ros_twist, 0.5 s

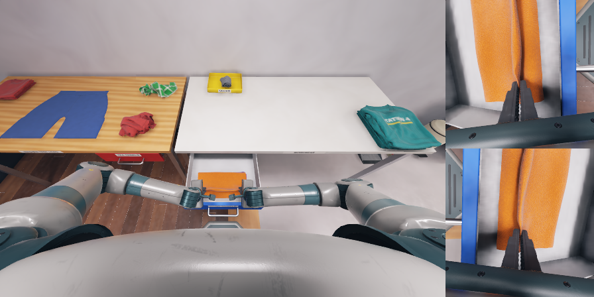R 386 -104 720, 40 10 -91, 92 -4 40, 5. L 385 109 720, 40 -10 -91, -92 -5 -40, 5. Base. Head 0 57. Camera 124 0 1572, 54 0 -84, 0 -100 0

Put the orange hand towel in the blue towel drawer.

right_twist: {linear: {x: -0.019, y: 0.000, z: 0.006}, angular: {x: 0.00, y: 0.28, z: 0.02}}
right_gripper: {position: 0.024}
left_twist: {linear: {x: -0.016, y: 0.000, z: 0.006}, angular: {x: 0.00, y: 0.28, z: -0.02}}
left_gripper: {position: 0.024}
cmd_vel: {linear: {x: 0.000, y: 0.000}, angular: {z: 0.000}}
head: {pan: 0.00, tilt: 0.00}
